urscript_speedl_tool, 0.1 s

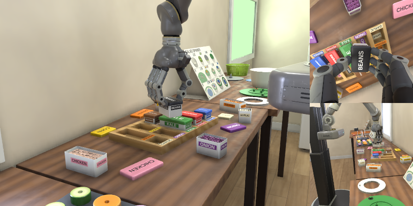R 45 220 968, -4 100 -2, -90 -5 -44, 49, tips 0 -39 175, 30 33 177, 0 33 177, -30 33 177. Base. Camera 1220, 0 24 97, 100 2 0

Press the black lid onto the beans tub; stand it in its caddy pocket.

speedl(in_tool([-0.204, -0.120, -0.010, 0.01, 0.07, -0.67]), a=5)
rq_move(198)
set_thumb([0.000, 0.000, 0.000])
set_index([0.000, 0.000, 0.000])
set_middle([0.000, 0.000, 0.000])
set_ring([0.000, 0.000, 0.000])
set_base([0.000, 0.000, 0.00])
